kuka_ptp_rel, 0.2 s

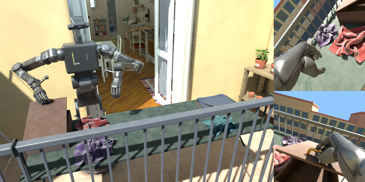R joints -44 66 20 133 21 -17 67, 378 -292 992, 44 44 -78, 88 -6 47, 0, tips 17 42 123, 24 52 125, 4 46 122, -12 47 121, -27 49 110. L joints 46 51 -45 114 57 -72 19, 464 193 983, 0 0 -100, -86 51 0, 31, tips 15 -23 124, 21 -69 126, 4 -70 125, -12 -70 121, -27 -73 110. Torso joints 357. Base. Camera 1779 -34 1623, -87 26 -42, 31 95 -4

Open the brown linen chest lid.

R: PTP_REL {A1 -3.10, A2 5.97, A3 6.03, A4 0.04, A5 6.91, A6 -2.26, A7 1.26}
